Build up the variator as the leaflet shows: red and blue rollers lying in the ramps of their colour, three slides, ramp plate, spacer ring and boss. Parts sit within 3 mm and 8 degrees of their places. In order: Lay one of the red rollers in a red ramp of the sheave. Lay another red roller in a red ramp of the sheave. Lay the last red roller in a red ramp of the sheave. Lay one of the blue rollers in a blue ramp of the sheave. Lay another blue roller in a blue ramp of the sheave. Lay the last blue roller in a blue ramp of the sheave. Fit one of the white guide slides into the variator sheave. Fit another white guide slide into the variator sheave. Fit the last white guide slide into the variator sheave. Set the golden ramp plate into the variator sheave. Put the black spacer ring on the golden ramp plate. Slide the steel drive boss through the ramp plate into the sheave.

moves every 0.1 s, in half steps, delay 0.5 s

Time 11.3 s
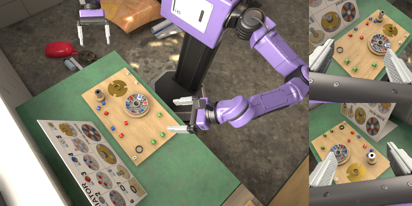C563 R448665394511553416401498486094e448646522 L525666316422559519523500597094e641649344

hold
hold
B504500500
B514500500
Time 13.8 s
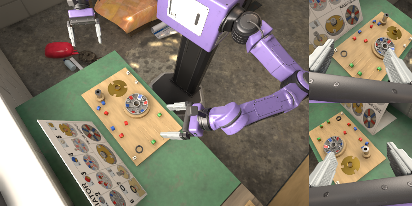C563 R440666394515559421402500481094e444647519 L518667311422559519523500597094e635649338

L404576549498508500479
L402578550498508498500e416546490
L402576550498508498500
L403578552500508498500
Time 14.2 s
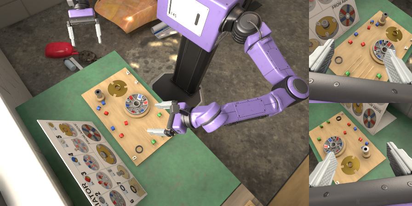C563 R440666394515559421402500481094e444647519 L506676317423560522527500596081e627654334

L404576549500508498500
L404578549500508498500
L402576550498506500500
L404576549498506500500
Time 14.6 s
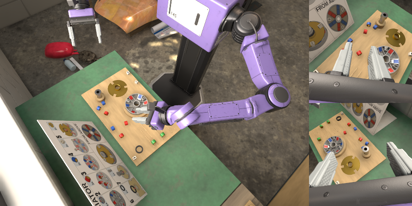C563 R440666394515560421402500481094e444647519 L490689326425560526532500595033e613661332

L410574546498506500500
L421568542498506500500
L443558531
L465544518
